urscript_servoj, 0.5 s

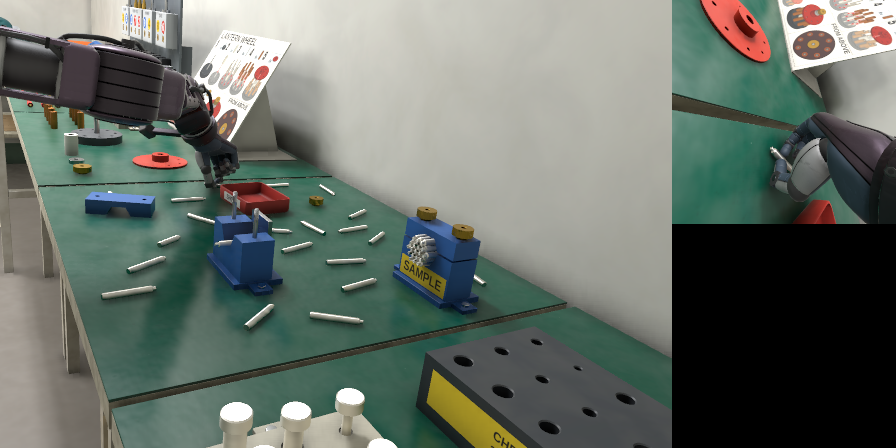R joints 82 17 -95 75 56 -51 24, 621 24 -2, 18 -19 -97, 73 68 0, 0, tips 15 28 90, 16 44 91, 6 36 61, -8 34 54, -18 33 49. Torso joints 552. Base. Camera 159 -946 312, 58 75 -32, 81 -58 11
servoj([1.4303, 0.2934, -1.6593, 1.3171, 0.9703, -0.8840, 0.4188])
rq_move(255)
set_thumb([0.015, 0.028, 0.090])
set_index([0.016, 0.044, 0.091])
set_middle([0.006, 0.036, 0.061])
set_ring([-0.008, 0.034, 0.054])
set_little([-0.018, 0.033, 0.049])
set_torso([0.552])
set_base([0.000, 0.000, 0.0000])

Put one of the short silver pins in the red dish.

servoj([1.4735, 0.3192, -1.6366, 1.3545, 1.0140, -0.9269, 0.3959])
set_thumb([0.016, 0.044, 0.081])
set_index([0.019, 0.030, 0.081])
set_middle([0.006, 0.036, 0.056])
set_ring([-0.008, 0.034, 0.050])
set_little([-0.017, 0.033, 0.046])
